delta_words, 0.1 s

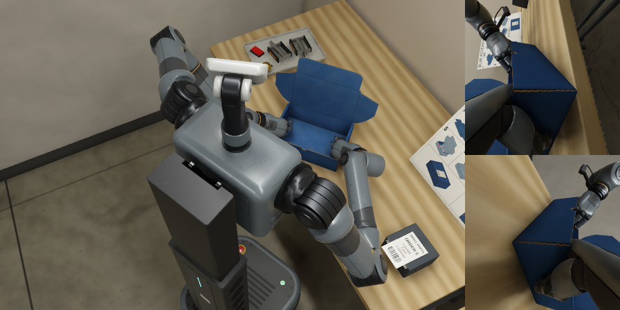R 342 1386 897, 34 71 61, -89 4 45, 4, tips 16 44 124, 25 64 123, 6 65 123, -14 65 121. L 119 1391 1007, 28 74 61, -91 1 40, 5, tips 15 -33 122, 24 -53 124, 6 -55 124, -13 -56 120. Base. Camera 2219, -4 84 54, 100 5 0

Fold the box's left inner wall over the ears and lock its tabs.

R right 1 down 22 near 1 tipaway 2 ccw 2 tipleft 1 close 4t505532483i499491497m500496498r500498499 L left 1 down 18 away 5 tipaway 2 cw 1 tipright 1 close 4t504486496i499506497m500502499r500500500 B500500500
